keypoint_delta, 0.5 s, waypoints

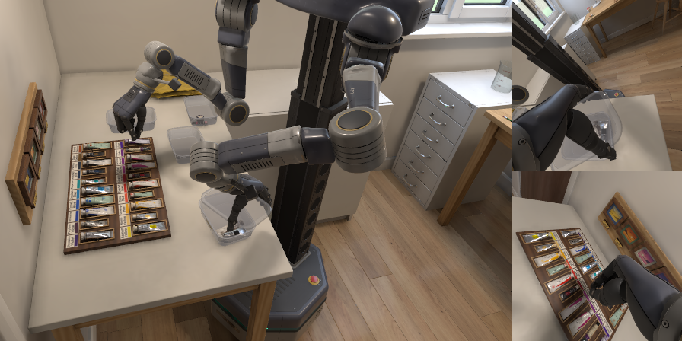R -288 652 930, 0 100 0, -68 0 -74, 0, tips 15 39 125, 18 50 125, 7 43 73, -10 40 65, -22 39 59. L 46 696 689, 6 100 -5, -69 1 -72, 96, tips 16 17 121, 22 -113 120, 4 -108 124, -12 -110 121, -27 -104 102. Base. Camera 804, 6 63 78, 100 -9 0

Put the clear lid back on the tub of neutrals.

R499500501501500500501500500t500503499i499502500m500500500r500500500l500500500 L475527535477500524520499467t495468503i500533507m500512501r501516504l499501501 B500500500
